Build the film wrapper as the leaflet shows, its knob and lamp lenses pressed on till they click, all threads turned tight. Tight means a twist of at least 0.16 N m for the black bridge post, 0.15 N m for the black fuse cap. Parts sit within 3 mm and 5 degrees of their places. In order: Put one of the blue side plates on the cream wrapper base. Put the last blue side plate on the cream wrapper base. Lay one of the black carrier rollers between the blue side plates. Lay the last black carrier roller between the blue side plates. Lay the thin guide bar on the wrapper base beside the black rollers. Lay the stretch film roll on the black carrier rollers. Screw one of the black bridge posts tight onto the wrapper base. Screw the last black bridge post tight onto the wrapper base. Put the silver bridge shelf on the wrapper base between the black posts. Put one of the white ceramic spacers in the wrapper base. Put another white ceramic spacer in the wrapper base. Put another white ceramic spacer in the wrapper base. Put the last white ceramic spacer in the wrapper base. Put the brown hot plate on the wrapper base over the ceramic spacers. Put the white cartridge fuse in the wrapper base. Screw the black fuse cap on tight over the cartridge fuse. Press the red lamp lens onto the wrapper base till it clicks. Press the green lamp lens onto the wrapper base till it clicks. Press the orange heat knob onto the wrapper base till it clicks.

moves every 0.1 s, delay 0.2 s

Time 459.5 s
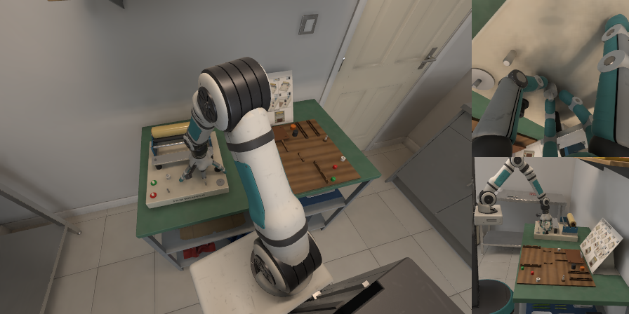C550 R461687386496599516477483596029t500479645i605466636m513519646r486519646l401468640e499546323

Rt500494502i504499496
R502500499l496499496
Ri504499496
Rl499500499
R502498499t500496503l500500501
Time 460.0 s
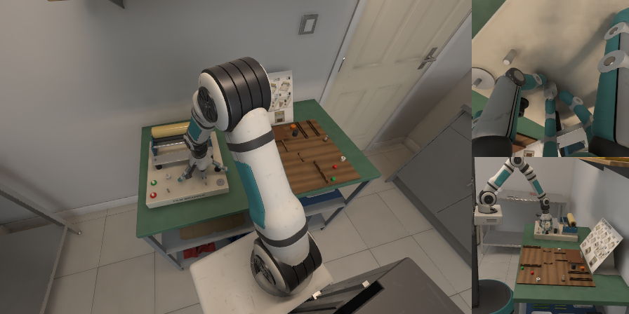C550 R461687386496599516477483596032t500476646i609465633m513519646r486519647l389464630e499546323

R504488497
R509477497t500495502m502501501r499501500l499500500
R524477500500501500500t500500499
R540484504t500503498m501501500
R551491507499501500500
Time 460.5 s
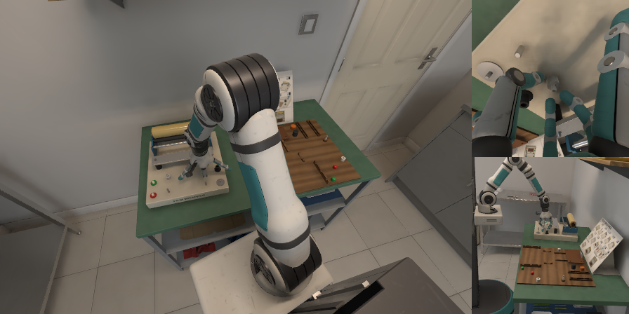C550 R463681386496599517477483596036t500471648i609465633m514520647r486520647l387464629e501544319

R554493509498501500500
R555495508
R555496508499501499500
R555497508498501499500
R555497509
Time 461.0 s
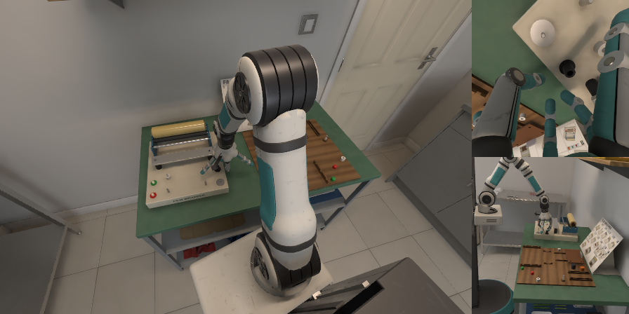C550 R490677389496599514479485597035t500474647i609465633m515520646r485520647l388464630e513539317

R555498509499501499500
R555499508499501499500
R555499508499501499500
R555499508498501499500
R555500507
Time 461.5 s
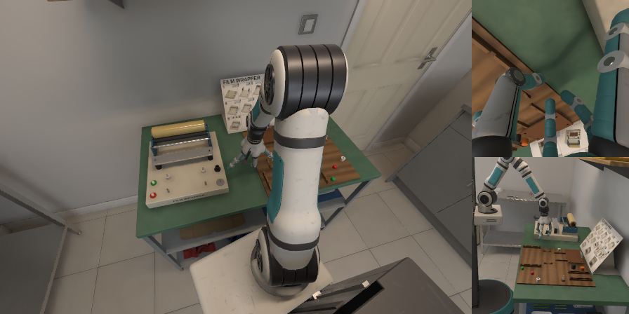C550 R519676394497599511480488597035t500474647i609465633m515520646r485520647l388464630e524539319

R554500508499501499500
R554499508499501499500
R555499508499501499500
R555499508498501499500
R554500508
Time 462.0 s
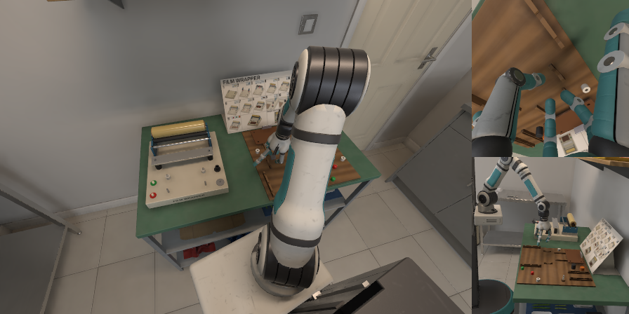C550 R548676399497600509481491598035t500474647i609465633m515520646r485520647l388464630e535541323

R554499508499501499500
R554499508499501499500
R554500508499501499500
R554501508499501499500
R554503508498501499500
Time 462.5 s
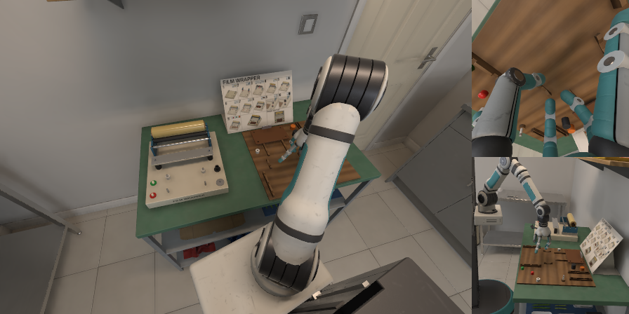C550 R577677404498600506483494598035t500474647i609465633m515520646r485520647l388464630e547547328

R553504507
R553506507499501499500
R553506507499501499500
R553508508499501499500
R552510508499501499500
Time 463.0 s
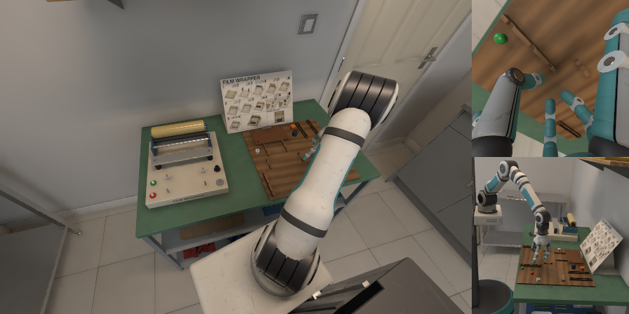C550 R606679408498600503484497599035t500474647i609465633m515520646r485520647l388464630e560558334

R551511507499501499500
R548511506499501499500
R539510505
R528508504500500499500
R515503501
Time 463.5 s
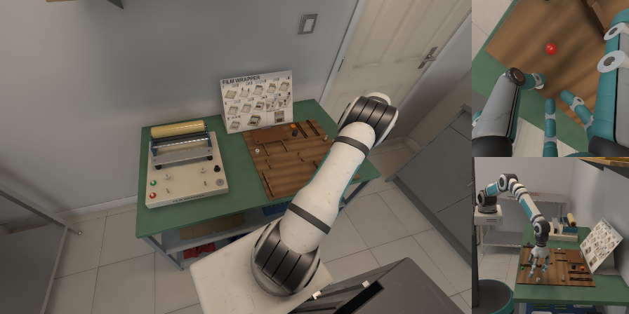C550 R633685412499600500486500599035t500474647i609465633m515520646r485520647l388464630e575576340

R505500500500500499500
hold
hold
R498506499
R498514499
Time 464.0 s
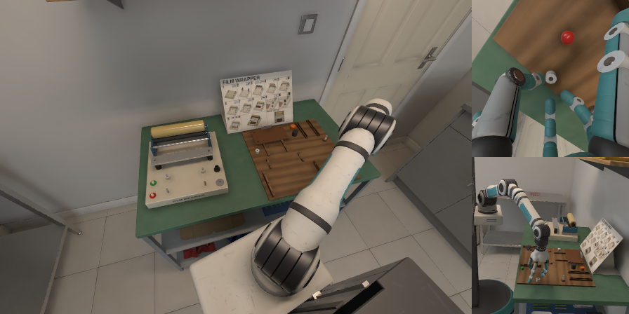C550 R639687413500600500486500599035t500474647i609465633m515520646r485520647l388464630e579584342

R498518499
R499517499
R499516499
R500513499
R500508499
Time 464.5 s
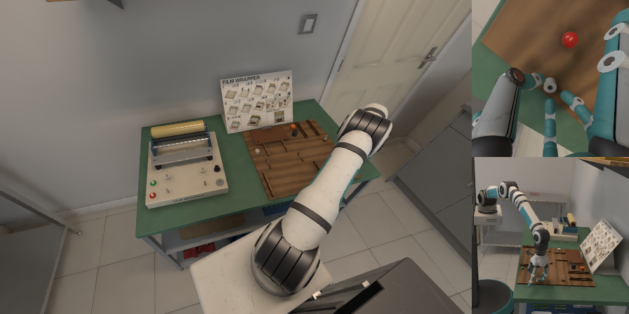C550 R638695413500600500486500599035t500474647i609465633m515520646r485520647l388464630e579587343

hold
hold
R499498499t500502500i504498496m499499500r501499500
Rt500505500m498496500r503496500
Rt500505500
Rt500505500m497496500r503496500
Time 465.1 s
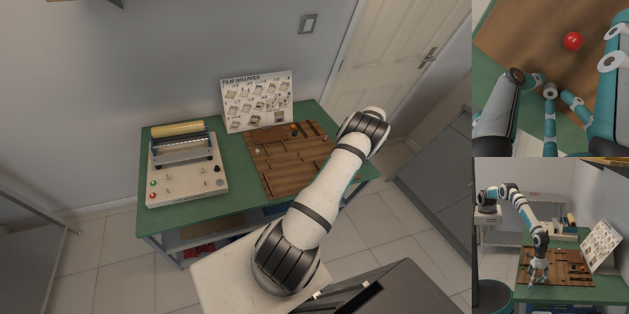C550 R638698413500600500486500599034t500475647i609465633m515520646r485520647l388464630e580589343

Rt500505500m497496500r503496500
Rt500505500m497496500r503496500
Rt500505500m497496500r503495500
Rm497496500r504495500
Rt500503498m498498498r502497498
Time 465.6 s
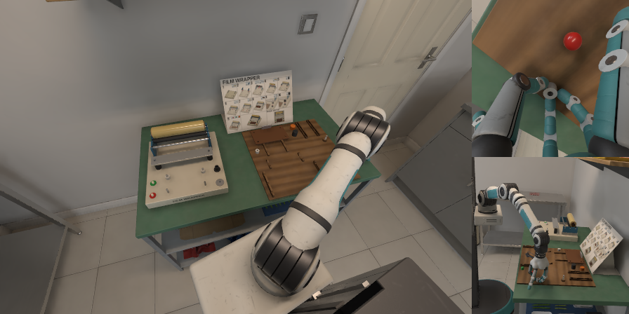C550 R638698413500600500486500599020t500483647i610464632m511515647r490514647l388464630e580589343

Rt500507495i500500499m496495496r504495495l502500501
Rt500511493i497501503m494493494r506492493l505501504
Rt500511494i495502505l507502506
Ri495502504l506502505
Ri495502504l504501503
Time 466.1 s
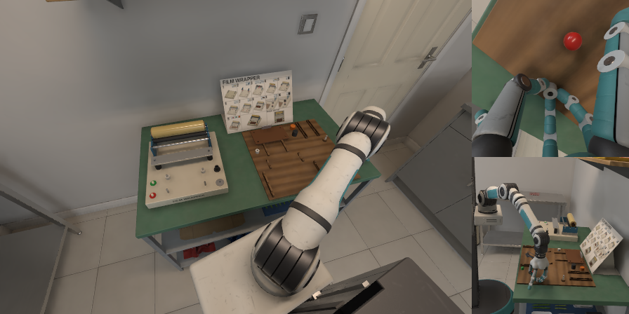C550 R638698413500600500486500599016t500484646i608465634m510513646r490513646l392465633e580589343

Ri496501503l503501502
hold
Rl502501501
R500497499l503501502
R499485499l504501502
R498472498l504501502
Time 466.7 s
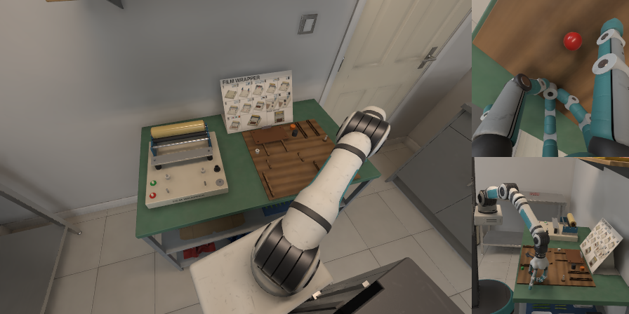C550 R638698413500600500486500599016t500484646i600467640m510513646r490513646l401468640e580589343

R490465496
R480463494l504501502
R468464492l504502502
R460469489500499500500
R452480487l503501502
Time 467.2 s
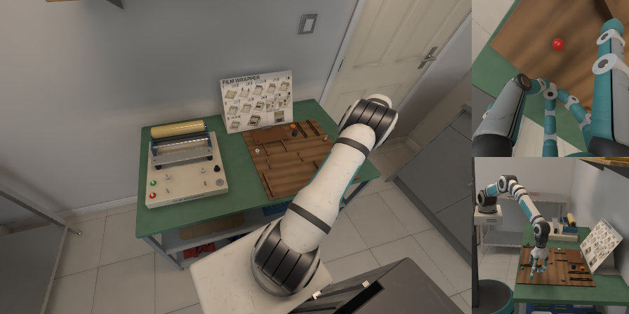C550 R632683412500600500486500599016t500484646i600467640m510513646r490513646l406469643e576578340

R448489486
R446496486
R446498485
R446499485499499501500m495493496l499500499
R447499485
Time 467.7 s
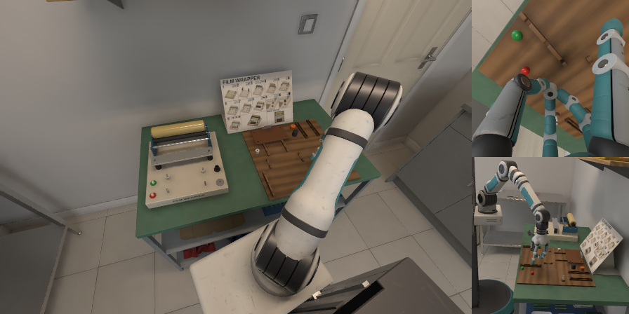C550 R606676405501600500485500599016t500484646i600467640m510513646r490513646l410471645e562558334

R447499486500499500500
R446499486r507493495l502500500
R446499485
R446499485500499501500
R447499485
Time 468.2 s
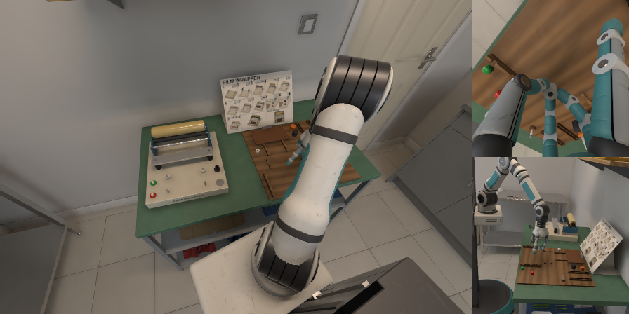C550 R578676398501600500484500599016t500485646i600467640m510513646r491513646l410471645e549547328

R447499486
R447499486
R447499486500499501500
R447499485
R447499485
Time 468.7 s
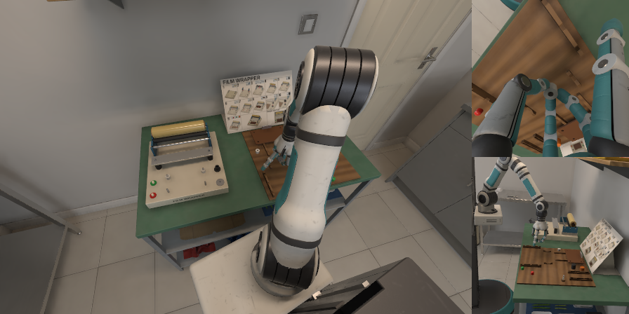C550 R549676391501600500483500598016t500485646i600467640m510513646r491513646l412471645e536541321

R447499486499499500500
R447499486
R447499486500499501500
R447500486
R447499486
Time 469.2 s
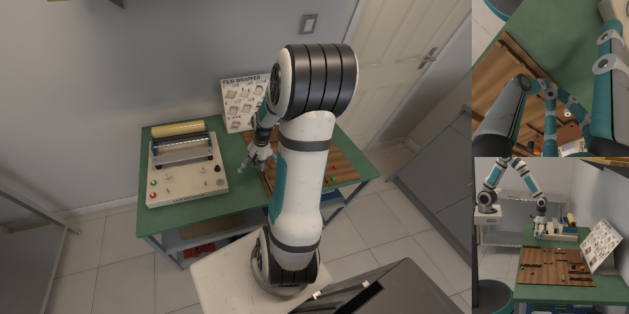C550 R521676383501600500481500598016t500485646i600467640m510513646r491513646l412471645e526538316

R447499486m493493495r505492495
R447499486500499501500
R447500486
R448500487
R448499487499499501500
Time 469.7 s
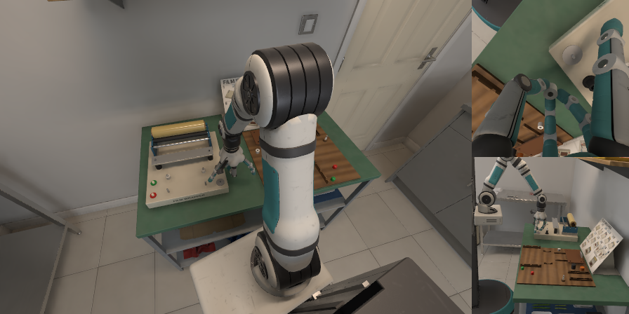C550 R492676376501600500480500598016t500485646i600467640m509513646r490513646l412471645e516537313

R447499487
R447499487500499501500
R448499486
R448499486500499501500
R448500487
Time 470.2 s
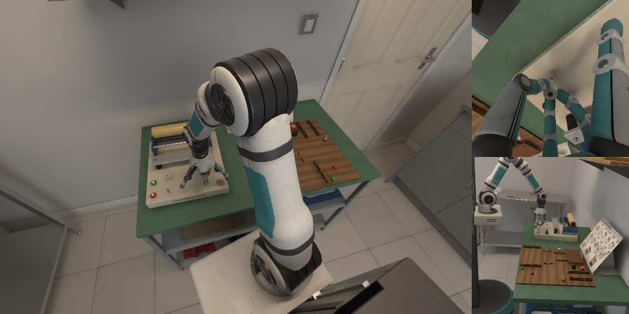C550 R464676369501600500479500598016t500485646i600467640m509513646r490513646l412471645e505539312

R448501487
R449503487500499501500
R452505487
R461505489t500509495m495492495r507493495
R472505492
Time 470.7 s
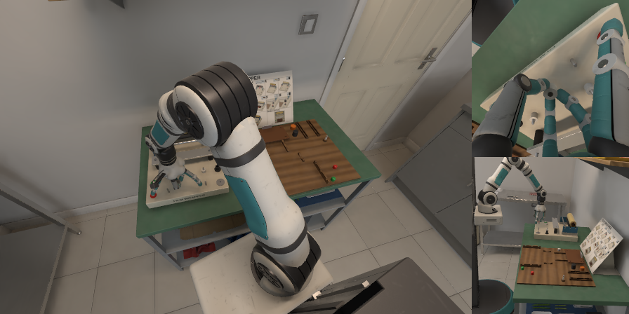C550 R436677362501600500477500597016t500485646i600467640m509513646r490513646l412471645e492544312

R486502496
hold
hold
hold
hold
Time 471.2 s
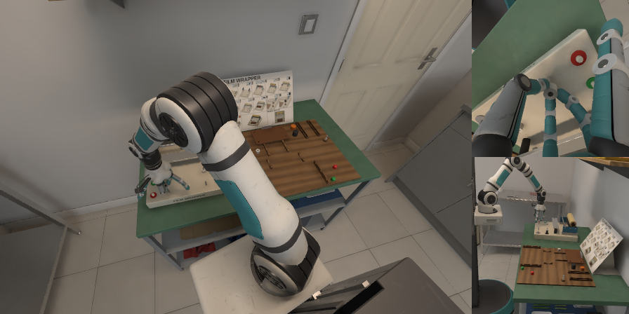C550 R425679359500600500477500597016t500484646i600467640m510513646r491513646l412471645e485548313

hold
R502499500
R503499500
hold
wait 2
R501500499
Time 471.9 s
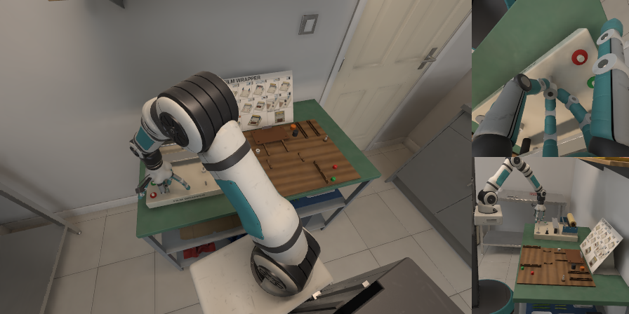C550 R426679359500600500477500597016t500484646i600467640m510513646r491513646l412471645e485548313

R501502499
R501504499
R501504499
R501504499
R501504499
R501505500
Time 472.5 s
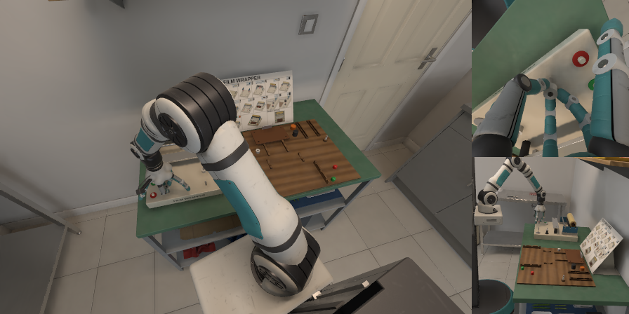C550 R426681359500600500477500597016t500484646i600467640m510513646r491513646l412471645e485548313

R501505500
R502504500m493493495r506492495
R502504499
R502505499
R501505499
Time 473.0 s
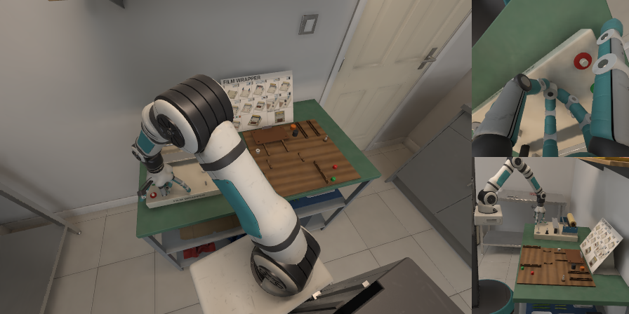C550 R426684359500600500477500597016t500484646i600467640m510513646r491513646l412471645e483550314

R501504500
R501504500
R501504500
R501504500
R501503499
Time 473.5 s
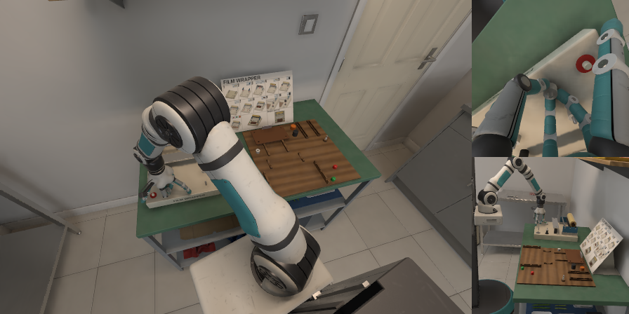C550 R426687359500600500477500597016t500484646i600467640m509513646r490513646l412471645e482551315

hold
hold
Rt500507496m496494496r505494496
R502499500t500502499m499498499r502498499
Rt500499500m500501500r500501500
Rm500501500
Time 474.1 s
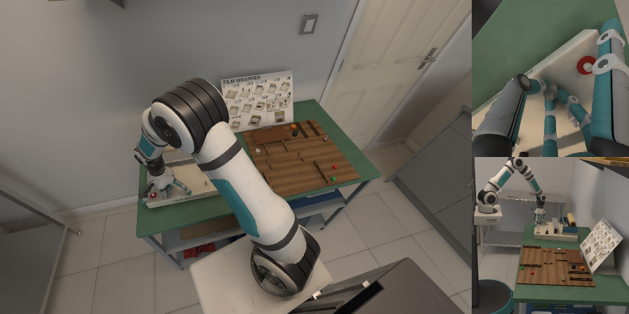C550 R426688359500600500477500597016t500484646i600467640m509513646r490513646l412471645e481552315

Rm500501500r499501500
Rt500499500m500501500r499501500
Rt500497500i502500499m502503500r498503500l497499499
Rt500494500i505498496m503505500r496506500l490497495
Ri508497493m503504500l487496492
Rr498503500l487496492
Ri506498495l489497492
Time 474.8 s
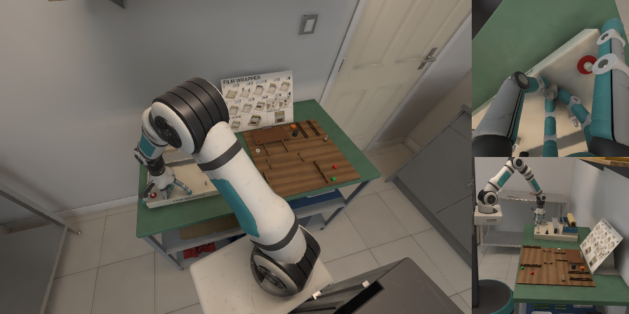C550 R426688359500600500477500597024t500480646i601467639m512517646r488516646l408470643e482552316

Ri504499497l492498494
Ri505499496l493498495
hold
Ri504499497l496499497
Ri504499497l498499498
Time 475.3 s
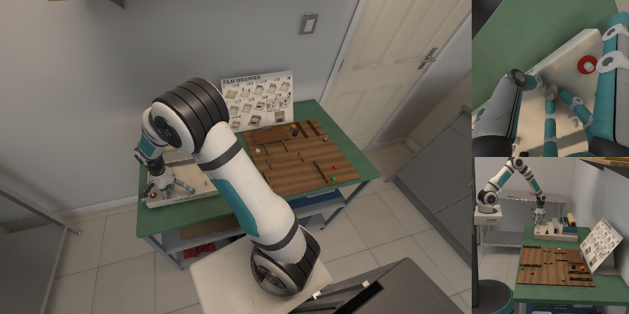C550 R426688359500600500477500597031t500477646i607465635m514519646r486519646l392465633e481552316

R501497500i504499496
R502486500i503499497
R505473502t500498500i504499496m501501500r499502500
R514466508i504499496
R524466515500502500500m501501500
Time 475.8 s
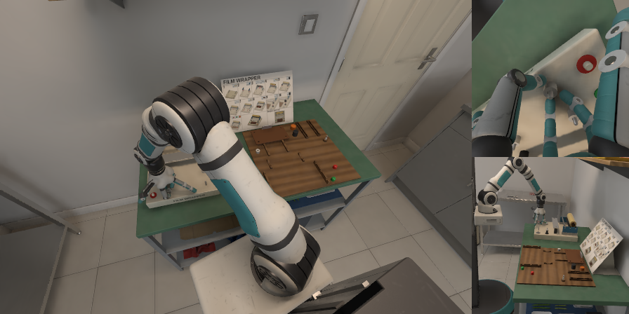C550 R426686359500600500477500597031t500477646i609465632m514519646r486519646l388463629e483551315

R535472522499503500500i504498496
R541479525499503500500
R545488528500503500500
R546495529500503499500i501500499
R547499529500503499500
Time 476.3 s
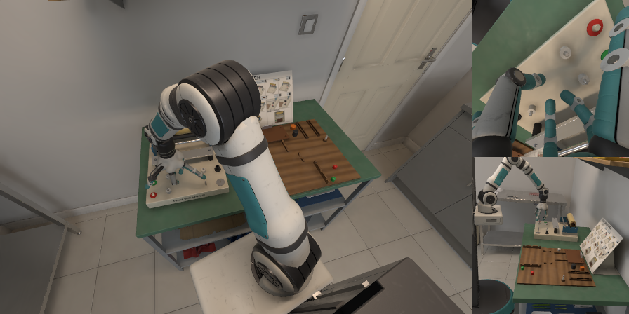C550 R439671368499600500481500598034t500475646i612464630m515520646r485521646l388463629e495543313

R547500529
R547499529501502500500
R547499529501503500500
R547499529500504500500i502499498
R546500529500503499500
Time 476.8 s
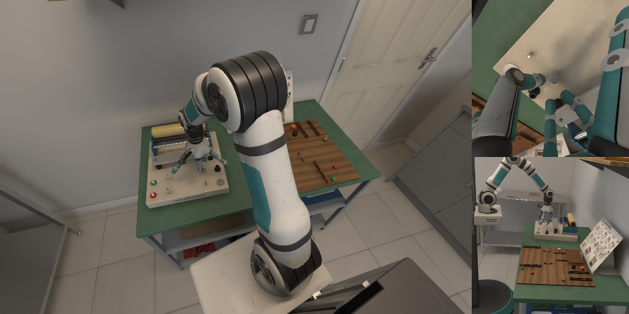C550 R464670384500600500485500599035t500475646i611464631m515520646r485521646l388463629e504542317

R546499529501503499500
R546499529501503499500i500500499
R547499529500503500500
R547500529500503500500i501500499
R546501529i502499498
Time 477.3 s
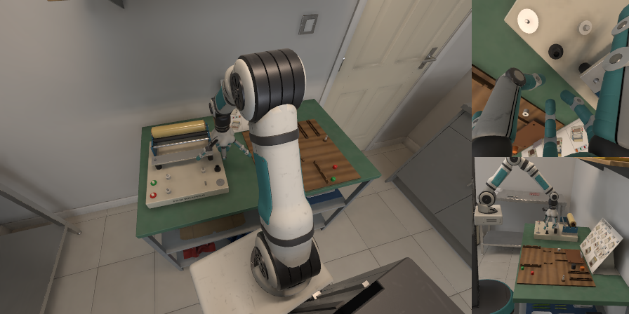C550 R488670400500600500491500600035t500475646i613463629m515520646r485521646l388463629e513543324

R546503529501503499500i502499498
R545509528501503499500i503499497
R543516526500503500500
R539524524500503500500
R534529521501503499500
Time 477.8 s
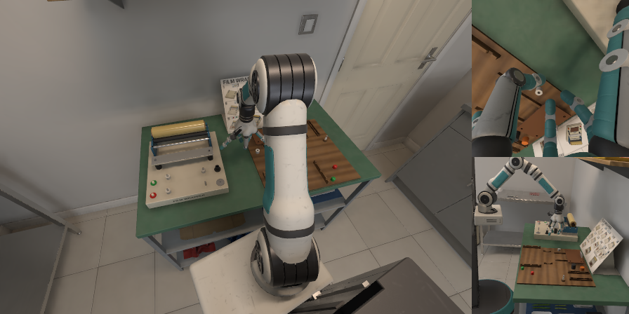C550 R512672415500600500496500600035t500475646i610464631m515520646r485521646l388463629e521549334

R526528516501503499500
R518522510
R509512505
hold
hold
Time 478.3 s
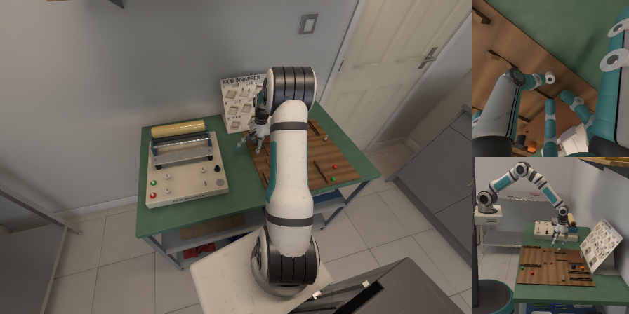C550 R528686425500600499501501600035t500475646i611464631m515520646r485521646l388463629e528560346

hold
hold
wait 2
R499499498
hold
hold
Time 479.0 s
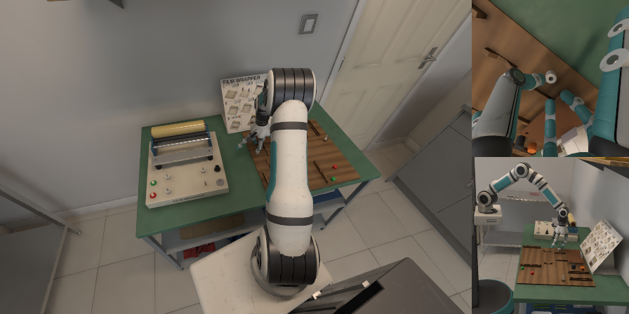C550 R529687426500600500501500600035t500475646i611464631m515520646r485521646l388463629e528561346

hold
R500506500
R500514500
R500518500
R500518499
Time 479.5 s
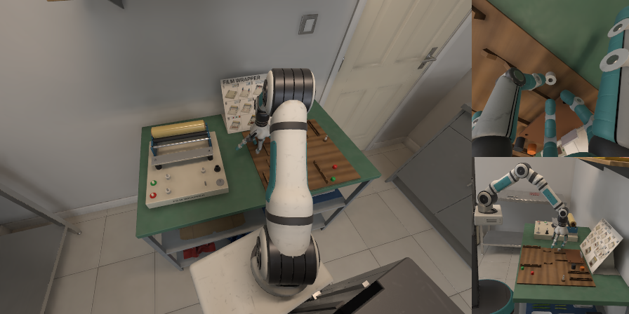C550 R528689426500600500501500600035t500475646i611464631m515520646r485521646l388463629e528561347

R500516499
R500514498
R500508499
hold
hold
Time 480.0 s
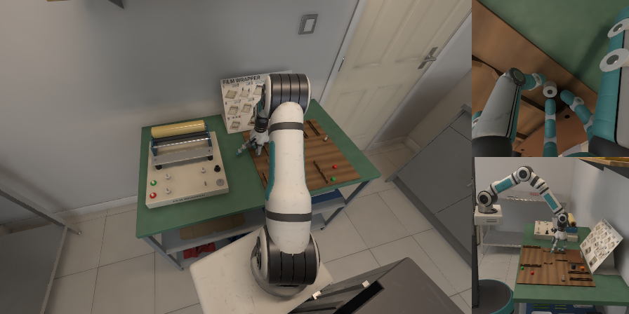C550 R528697426500600500501500600035t500475646i611464631m515520646r485521646l388463629e528566350

Rt500501500i502500498m499499500r501499500
Rt500504500m497497500r503496500
Rt500504500
Rt500504500i502499498m497496500r503496500
Rt500504500m498496500r503496500
Rt500504500m498496500r503496500
Rt500504500m497496500r503496500
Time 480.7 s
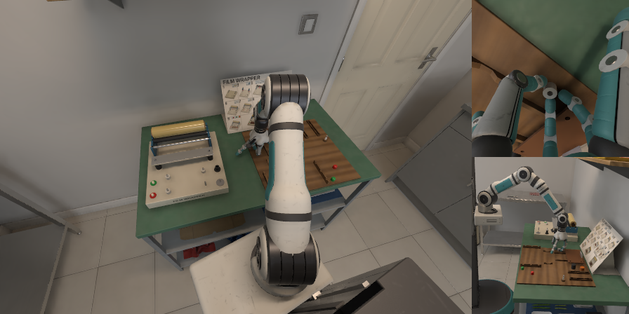C550 R528698426500600500501500600026t500479646i610465632m512517646r488517647l388463629e528566351

Rt500505500m497496500r503496500
Rt500501500m499499500r501499500
Rt500504497i501500499m498497497r503496497l501501501
Rt500508495i498501502m495494495r505493495l506502505
Rt500511493i495502505m494492494r506492494
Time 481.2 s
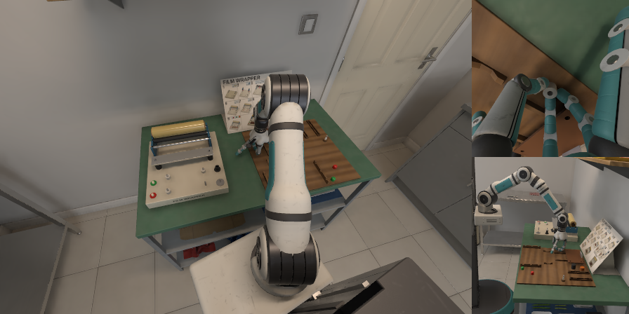C550 R528698426500600500501500600018t500483647i611464631m510514648r490514648l388463629e528566351

Rt500510494i493502506l506502505
Ri493502506m495493496l506502505
Ri494502504l506502505
Ri496501503l506502504
Rt500509496i496501502l506502504
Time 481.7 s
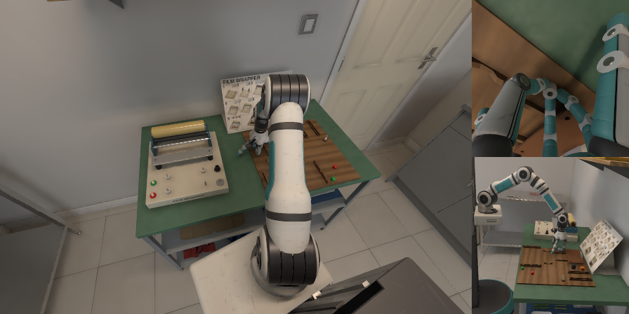C550 R528698426500600500501500600016t500484646i604466637m510513646r491513646l395466635e528566351

R500497499i496501503l506502504
R500486499i497501502l507502504
R499475498t500509495i497501502l507502504
R493470492i501500499
R484470484500499500500l504501502
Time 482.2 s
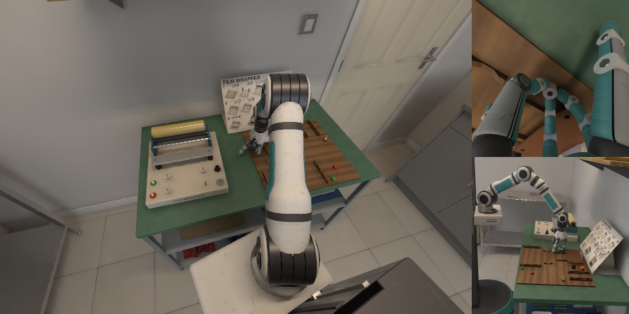C551 R528696426500600500501500600016t500484646i599468641m510513646r491513646l404469642e528565350

R475472476500497500500
R469476471500496500500
R465480467500496500500
R464483466500496500500
R463487466499496500500
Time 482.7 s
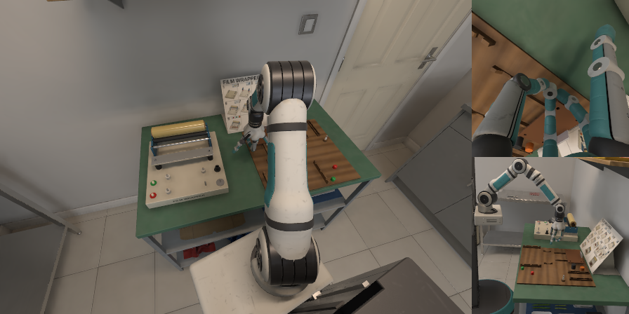C550 R518681417500600500497500600016t500484646i595469643m510513646r491513646l410470645e523553339

R463491466499495501500
R463495465499495501500
R463497464500496500500
R462499465500496500500
R462501465499496501500
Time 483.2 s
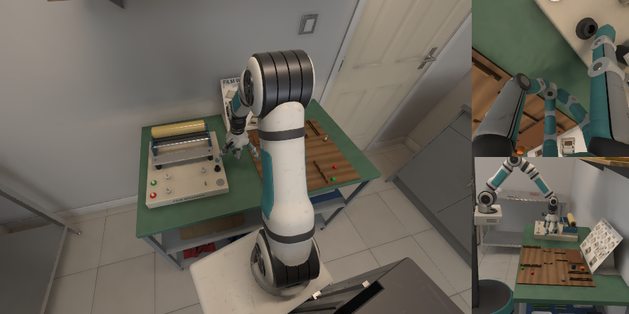C550 R499676399500600500489500599016t500484646i595469643m510513646r491513646l410470645e516544326

R463502465499496501500
R464503465500496501500
R464503466500496501500
R467504468499496500500
R473503474499497500500
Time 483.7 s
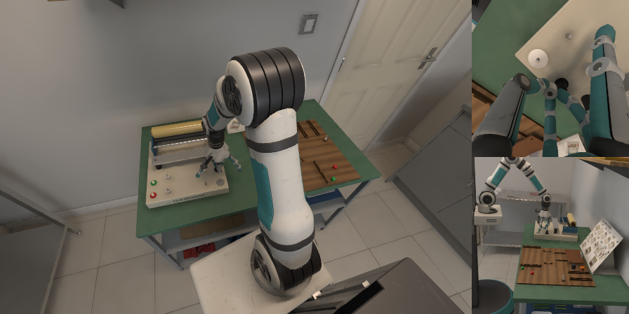C550 R478676381500600500482500598016t500484646i595469643m510513646r491513646l410470645e509540317

R481503481500498501500
R490501490
hold
Rr506494496l501501500
hold
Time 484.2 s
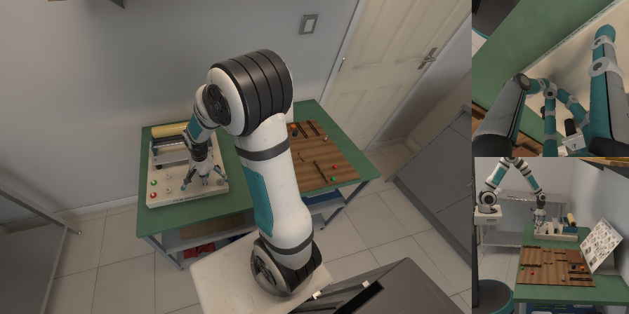C550 R465678369500600500477500597016t500484646i595469643m510513646r491513646l410470645e504540313

hold
hold
R502499500
R503499500
hold
